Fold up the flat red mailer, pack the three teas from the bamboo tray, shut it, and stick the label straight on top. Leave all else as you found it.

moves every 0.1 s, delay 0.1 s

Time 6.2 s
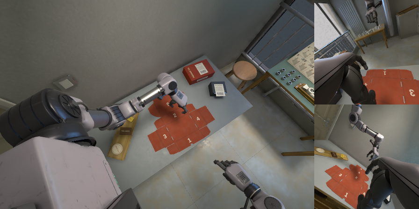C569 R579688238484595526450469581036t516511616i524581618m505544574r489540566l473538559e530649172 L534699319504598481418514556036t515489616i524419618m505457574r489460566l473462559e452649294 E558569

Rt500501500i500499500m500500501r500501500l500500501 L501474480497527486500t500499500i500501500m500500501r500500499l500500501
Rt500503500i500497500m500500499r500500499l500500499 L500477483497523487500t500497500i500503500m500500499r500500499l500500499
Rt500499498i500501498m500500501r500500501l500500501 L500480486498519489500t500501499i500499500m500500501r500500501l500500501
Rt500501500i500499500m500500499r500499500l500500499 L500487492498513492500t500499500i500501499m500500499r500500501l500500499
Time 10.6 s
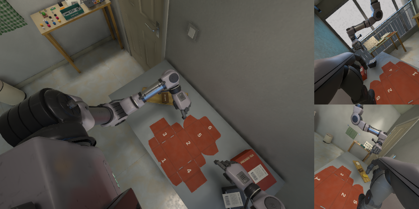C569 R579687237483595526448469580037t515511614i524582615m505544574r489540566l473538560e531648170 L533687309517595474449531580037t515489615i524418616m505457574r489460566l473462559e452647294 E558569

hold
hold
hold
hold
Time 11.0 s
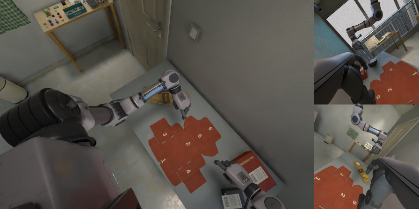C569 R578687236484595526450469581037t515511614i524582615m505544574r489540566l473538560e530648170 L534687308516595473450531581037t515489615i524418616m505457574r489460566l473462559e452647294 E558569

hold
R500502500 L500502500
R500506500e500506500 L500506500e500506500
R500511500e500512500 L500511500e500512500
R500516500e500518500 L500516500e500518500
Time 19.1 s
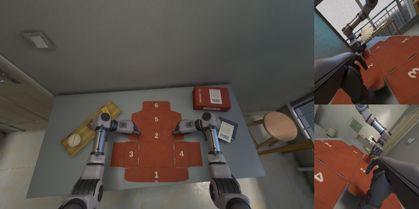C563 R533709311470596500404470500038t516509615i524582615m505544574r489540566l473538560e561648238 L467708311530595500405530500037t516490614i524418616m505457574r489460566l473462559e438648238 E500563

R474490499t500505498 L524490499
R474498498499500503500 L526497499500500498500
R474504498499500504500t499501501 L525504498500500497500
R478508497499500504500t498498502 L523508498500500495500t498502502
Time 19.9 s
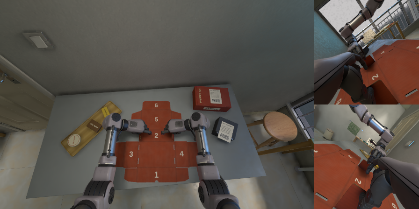C563 R518707311465594500406465500037t514511615i524582615m505544574r489540566l473538560e552648238 L481707310535594500406535499036t514489615i524418616m505457574r489460566l473462559e447649237 E500563

Lt499506501
R500500500
Lt500501500
R498502500t501502500i500497497 L501502500t501497500i500502497
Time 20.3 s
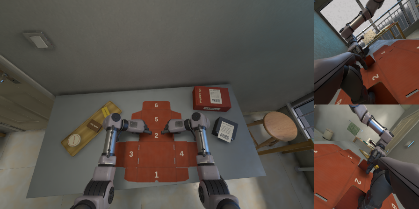C563 R518707311464593500407464500041t514507615i524582615m505544574r489540566l473538560e552648238 L482707311536593500407536500042t513494615i524418616m505457574r489460566l473462559e447649237 E500563

R493506500500500501500t501504499i500494494 L506506500500500499500t502496500i500506494
R489510500500500502500i499491495 L511510500500500498500i499509495
R488513499500500503500i499490498 L513513500500500497500t501498500i499510497
R489514500500500503500t500505500i500500501l500500499 L511514500500500497500t501495500i500500501r500500499
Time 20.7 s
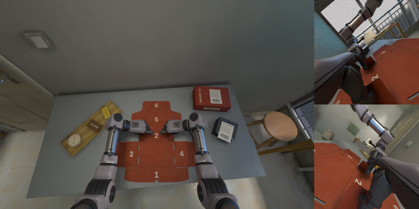C563 R514711311462593500407462500032t515511614i523573610m505544574r489540566l473538560e551648239 L485711311538592500408538500033t515491615i523427610m505457574r489460566l473462559e449648239 E500563

R490515500500500503500t500506500i500501501m500500498r500500498l500500498 L509515500500500497500t500493499i500499501m500500498r500500498l500500499
R492516500500500503500t501510494i500498498m500500497r500500497 L507516500500500497500t501490493i500502498m500500497r500500497l500500498
R495515500500500504500t501509493i500495497m500500497r500500497l500500498 L505516500500500497500t501491493i500505497m500500497r500500497
R497515500500500504500i500495497m500500497r500500497l500501498 L503514500501500496500t501493495i500505497m500500497l500500498
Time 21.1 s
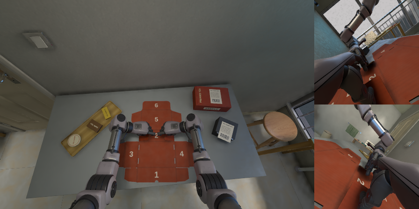C563 R511717311458591500409458500022t516520609i523570609m505544572r489540563l473538558e551646244 L489717311542591500409542500022t516481610i523429609m505456571r489460563l473462558e449646244 E500563

R499513500500500504500t500506497i499494498m500500497r500501498 L502513500501500496500t500496497i500504498r500499498l500499498
R500511500500500504500t500505499i500494499r500501498l500501498 L500511500500500496500t500494498i500506499m500500498r500499498
Rt500506499i500494499m500500498 Lt500494498i500506499m500500498l500499498
Rt500506499i500495499m500500498r500500498l500500498 Lt499493499i499506499r500500498
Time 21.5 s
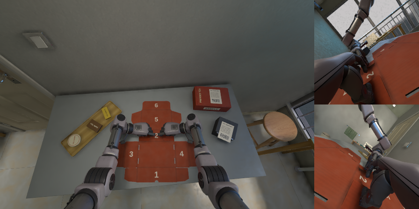C563 R509722307454589499411454500013t517526607i522564607m505544569r488541561l473539555e551645246 L487722307546589501411546499014t517475607i523436607m505456569r488459561l473461556e446645244 E500563

Rt498499501i500505503m500500506r500499505l500499504 Lt498502502i500495503m500500501r500500501l500501500
Rt498497502m500500506 Lt498502502i500494503m500500506r500501505l500501504
R498500498t498496502i501507502 L502499499t498504501i500493502
R500493498t498493502i501507501 L500492499t498507501i500493501r500501504
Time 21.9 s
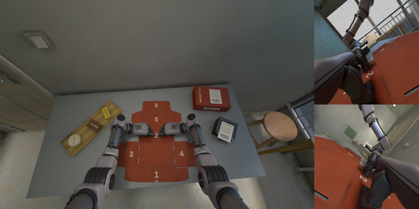C563 R510720311454589500411454500017t516524608i523569609m505544574r489540566l473538559e552643249 L489720311546589500411546499017t516477608i523431609m505457574r489460565l473462558e448644248 E500563

R503483499500500500500t498489501i501508500 L497483499500501500500t499510501i501491500
R508472500500500498500t499485503i501510503 L492472499500501502500t499513504i501490504l500500501
R513465499500500496500t500485505i501509506 L487465498500500504500t500514506i501491506
R519465496500499494500 L482465496500500506500t500509505
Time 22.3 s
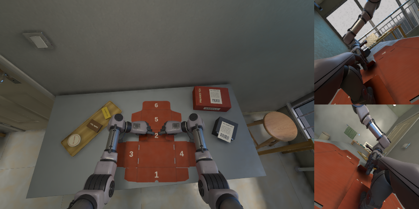C563 R514710311457590500410457500037t514510612i524579613m505544574r489540566l473538559e552647240 L486710311543590500410543500036t515490612i524420613m505456574r489460566l473462559e447648240 E500563

R524469492500499493500t501499503 L476470492500500507500t500501502
R529482484500500493500t501504501 L472483484499500507500t501497500
R530494474500500494500 L470494474499500506500t501496500
R528504466499500495500t500503500 L472503466500500505500
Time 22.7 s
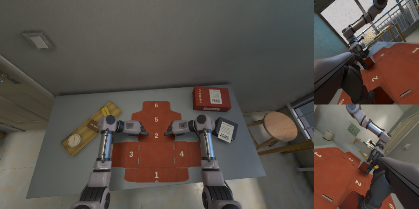C563 R525702304466594500406466500038t515510614i524582616m505544574r489540566l473538559e557651229 L474702304534594500406534500038t515490614i524418616m505456574r489460566l473462560e442651229 E500563

R525508462499500497500 L475508461500500503500t500499500
R519511459 L482511459
R515513456 L486513456
R512514455 L489514455
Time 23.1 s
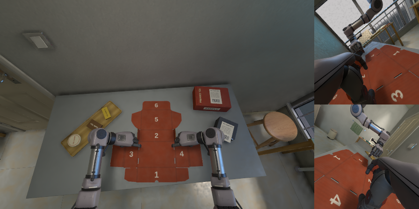C563 R534706287469595500405469500037t515511614i524582616m505544574r489540566l473538559e565653212 L466706287532595500405532500037t515489615i524418616m505456574r489460566l473462560e434653212 E500563

R511513455500500500500 L489514455
R512513455 L489513455
R512514455 L489514454
R511514456 L489514455
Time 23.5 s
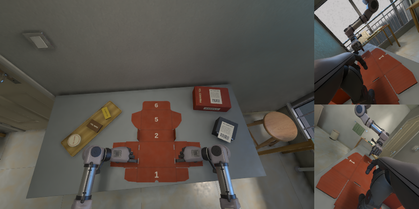C563 R539712268469595500405469500037t515511614i524582616m505544574r489540566l473538559e571651195 L461712268531595500405531500037t515489615i524418616m505456574r489460566l473462560e427651194 E500563

R510514460 L490514461
R508515469 L492515470500500501500
R505516481 L495516481
R503516492 L498516492
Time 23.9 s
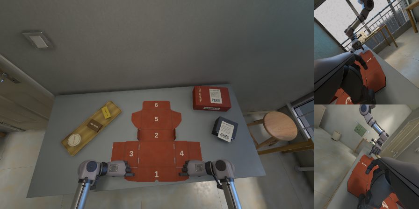C563 R542719254469595500405469500037t515511614i524582616m505544574r489540566l473538559e575648185 L457719254531595500405531500037t515489615i524418616m505456574r489460566l473462560e424647185 E500563

R500514498 L499514498
hold
R500502501
hold
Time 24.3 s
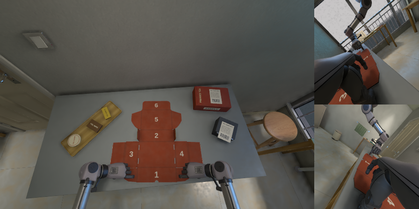C563 R542722254469595500405469500037t515511614i524582616m505544574r489540566l473538559e574648186 L457722254531595500405531500037t515489615i524418616m505456574r489460566l473462560e425648185 E500563

hold
R495500500 L505500499
R490500499 L510500498
R489500498 L511500498
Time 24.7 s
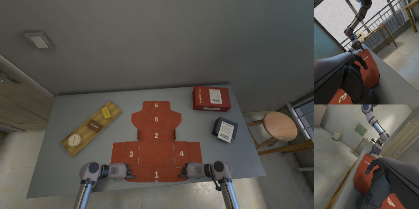C563 R540722254469595500405469500037t515511614i524582616m505544574r489540566l473538559e572649185 L459721253531595500405531500037t515489615i524418616m505456574r489460566l473462560e427648185 E500563

R491500499 L509500499
R495500500 L505500500
hold
R499497500 L502497500
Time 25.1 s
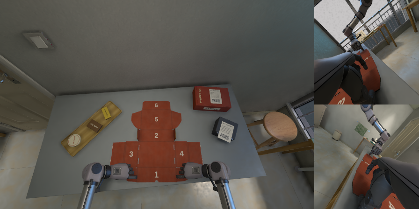C563 R538721254469595500405469500038t515509615i524582616m505544574r489540566l473538559e570649185 L461721253530595500405530500038t515491615i524418616m505456574r489460566l473462560e429648184 E500563

R499493500t500502500 L501493500
R498488500 L502488501t500497499
R496485500t500503499 L504485501
R493481500 L508481500
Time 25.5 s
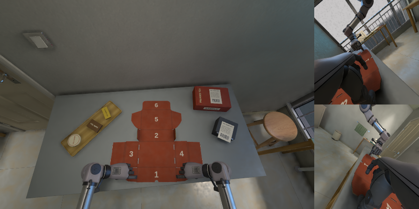C563 R538717254469595500405469500038t515509615i524582616m505544574r489540566l473538559e571648183 L461717253530595500405530500038t515491615i524418616m505456574r489460566l473462560e428648183 E500563

R489480500 L512480500t500497499
R484480500t500504499 L516480500t500496499
R481482500 L519482500
R478485500t499504499 L522485500
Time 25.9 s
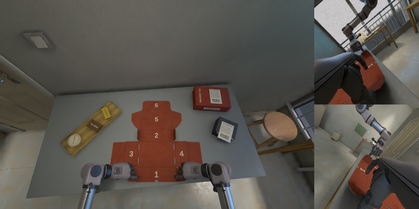C563 R533708254470595500405470500037t516510614i524582616m505544574r489540566l473538559e566648180 L467708253530596501404530500037t516490614i524418616m505456574r489460566l473462560e433648180 E500563

R476490499 L524490500
R474497499500500502500 L526498500499500497500t499498500
R474504499500499503500 L526504499500500496500
R477507499500499505500 L523508499500500495500t498502502
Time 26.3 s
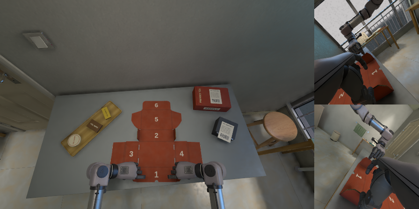C563 R522707250469595500405469499030t516518611i524582616m505544574r489540566l473538559e552650176 L475707249531595501405531499030t517482611i524418616m505456574r489460566l473462560e444650175 E500563

R482508499500500505500t499494503 L518508498500500495500t498506503
R489503500500500504500t499496503 L511506499t498511504
R495500500500500502500t500496502 Lt498514504
Lt499509502
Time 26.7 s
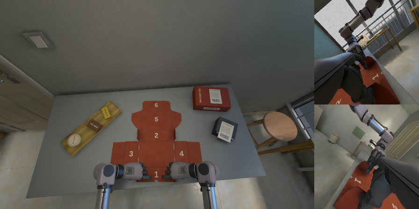C563 R518707254464593500407464499037t515511615i524582616m505544574r489540566l473538559e549649181 L481707253535594500406535499037t514489614i524418616m505456574r489460566l473462560e450648180 E500563

L500500500500500499500
Lt500503501
Lt501500501
Lt501499500
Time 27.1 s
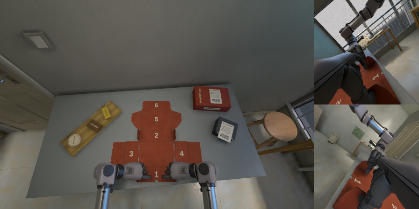C563 R518707254464593500407464500038t515509615i524582616m505544574r489540566l473538559e549649181 L482707253536593500407536499041t514494616i524418616m505456574r489460566l473462560e449649180 E500563

R499501500i500498498 L501501500t501497500i500502498
R494505500500500501500t501501500i500495494 L506505500500500499500t501496499i500505494
R490509500500500502500i499492494 L511509500500500498500i500508494
R488513500500500502500i499491496 L512512500500500498500i499510496
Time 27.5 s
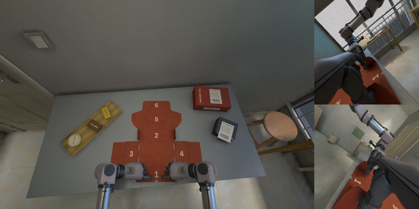C563 R515709254463593500407463499034t515510615i523575610m505544574r489540566l473538559e548649182 L485709253537593500407537499034t515490615i524424610m505456574r489460566l473462560e451649181 E500563

R488515499500500503500t500503500i500500501 L511514500500500497500t500497500i500500501
R490515500500500503500t500507499i500500501m500500499r500500499l500500499 L509516500500500497500t500494500i500500501m500500499r500500498l500500499
R493516500500500503500t500509494i500498498m500500498r500500498l500500498 L508517500500500497500t501491494i500502498m500500497l500500498
R495515500500500503500t501509494i500495497m500500497r500500497 L506515500500500496500t501492494i500505497r500500497l500500497
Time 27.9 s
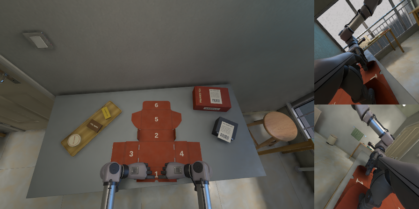C563 R511715254459591500409459499028t515515613i523573610m505544573r489540565l473538558e546650184 L488715253541591500409541500028t515485614i523426610m505456573r489460565l473462559e453649184 E500563

R497514499500500504500i500495497m500500497r500500497l500500498 L504514500500500496500t501494495i500505497m500500497
R498513500500500504500t501504497i500496499m500500497l500500498 L501513499500500496500t500495497i500504499m500500498r500499498l500499498
R500512500500500504500t500506498i499494499r500501498l500501498 L501511499500500496500t500493498i500506499m500500498r500499498
R500507500500500503500t500506498i500494499m500500498r500501498 L500507500i499506499m500500498r500499498l500499498
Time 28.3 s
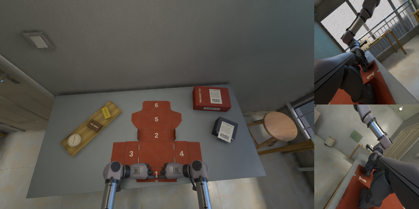C563 R510720254454589500411454499018t516522608i523567607m505544569r489540562l473538556e549651188 L489720253546589500411546500018t516477608i523433607m505456570r489459562l473461556e450650187 E500563

Rt500507498i500494499m500500498l500501499 Lt500493499i499506499m500500498r500499498
Rt500508498i500495499m500500498r500500498l500500499 Lt500493498i500505499m500500498r500499498l500500498
Rt499500501i500505503m500500506r500499505l500499504 Lt499501501i500495503m500500506r500501505l500501504
R498501500t499497502i501508503m500500506 L502501500t499503501i501492503m500500506r500501505
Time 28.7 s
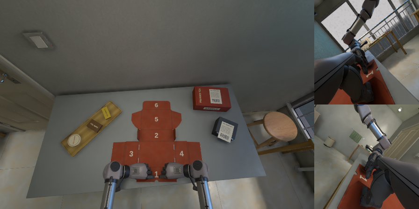C563 R511721254454589500411454499011t516527607i522562607m505544569r489541561l473538555e550651188 L489721253546589500411546500011t516474607i522438607m505457569r488459561l473462555e450651187 E500563

R499494500500500501500t499493503i501511503m500500506 L501493500t499507503i501489503r500501505
R502484500500500500500t499490502i501510501m500500502r500500502 L498484500500500499500t499510502i501490501l500500502
R507473499500500498500t499485503i501511503 L493473500500500501500t500512503i501489504
R512467499500500496500t500483505i501510506 L488467500500500504500t500516505i501490506
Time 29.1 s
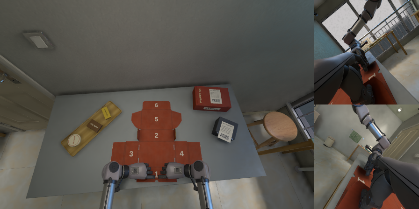C563 R512714254455589500411455500028t515516610i524576611m505543574r489540566l473538559e549650184 L488714253545589500411545499028t515484610i524424611m505456574r489460566l473462559e449650184 E500563

R518465502500500495500t500489504 L482465501500500506500t500511505
R525469505500500493500t500499503 L475469504500500507500t500503503i500498502
R533480511500500492500t500504501 L467480510500501508500t500497500
R537494516499500493500t500505500 L462494515500501507500t500496500
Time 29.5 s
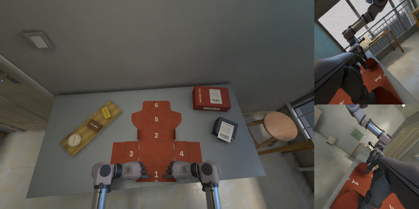C563 R523702255464593500407464500040t515508615i524582616m505543574r489540566l473538559e556649181 L477702255536593500407536500040t515492615i524418616m505456574r489460566l473462559e442649181 E500563

R539505522500500495500 L461505521500500505500t500497500
R540511524 L460511524
R540514525500500499500 L459514525
R539515526 L460515526500500501500
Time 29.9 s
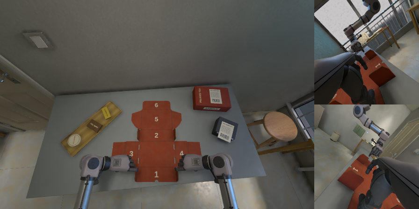C563 R542707266469595500405469500037t515511614i524582616m505543574r489540566l473538559e574650191 L458707266532595500405532500036t515489615i524418615m505456574r489460566l473462559e424649190 E500563

R539515527 L460515526
R539515527 L461515526
R538515526 L462515525
R535515524 L464515523
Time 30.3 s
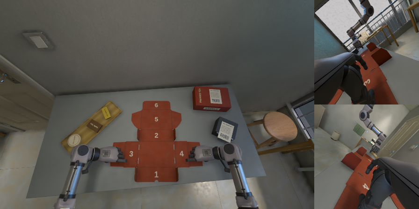C563 R556712276468595499405468500037t515511614i524582616m505543574r489540566l473538559e586648205 L443712276531595500405531500036t515489615i524418615m505456574r489460566l473462559e413647204 E500563

R528516519 L472516518
R519517512 L481517513
R510517505 L490518506
R503515501 L497515501
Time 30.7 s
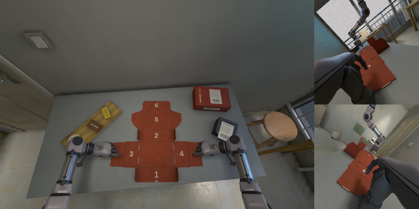C563 R565719282468595500405468500037t515511614i524582616m505543574r489540566l473538559e588647215 L434719282531595500405531500036t515489615i524418615m505456574r489460566l473462559e411647214 E500563

R499509500 L500509499
R499504500
hold
hold
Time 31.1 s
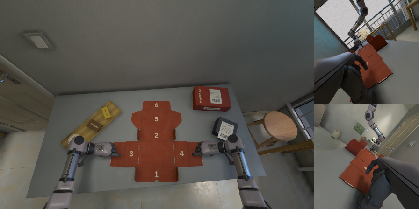C563 R565722282469595500405469500037t515511614i524582616m505543574r489540566l473538559e587647217 L434722282531595500405531500036t515489615i524418615m505456574r489460566l473462559e412647216 E500563

R496500499 L505500501
R491500499 L508500502
R490500499 L510500501
R492500500 L508500500
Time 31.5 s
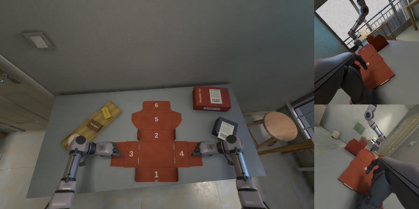C563 R562722282469595500405469500037t515511614i524582616m505543574r489540566l473538559e585648216 L437722282531595500405531500036t515489615i524418615m505456574r489460566l473462559e414648215 E500563

hold
R497499500 L502500500
R498497500t500501500 L502498500
R498494500 L502494500
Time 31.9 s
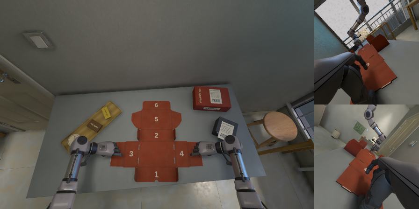C563 R561721282469595500405469500039t515509615i524582616m505543574r489540566l473538559e585648215 L438721282530595500405530500038t515491615i524418615m505456574r489460566l473462559e415648215 E500563

R498489501t500502500 L502489500t500498499
R496486501t501503499 L504486500
R493484500 L507484500t500497498
R490482499t500504499 L510481500
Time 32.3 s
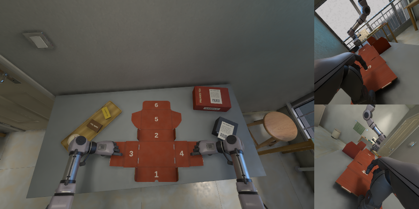C563 R560716282470595500405470500039t516509615i524582616m505543574r489540566l473538559e586648212 L439716282530595500405530500039t515492615i524418615m505456574r489460566l473462559e413648212 E500563

R486481499 L513481499
R483481500 L516482499t500495499
R480484500t500506498 L519484499
R478487500 L522487499
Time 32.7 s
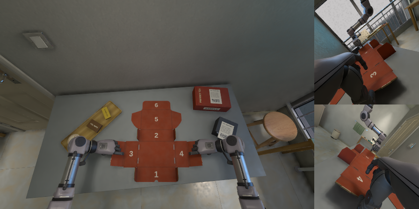C563 R555708282471596500404471500039t516509615i524582616m505543574r489540566l473538559e585648209 L444708282529596500404529500038t516490614i524418615m505456574r489460566l473462559e414648208 E500563

R475491499t499506498 L524491499t500495499
R474496499 L525496499500500497500
R475502498500500504500 L525502499500500496500t499498501
R475507498500500505500t498499502 L526507498500500495500
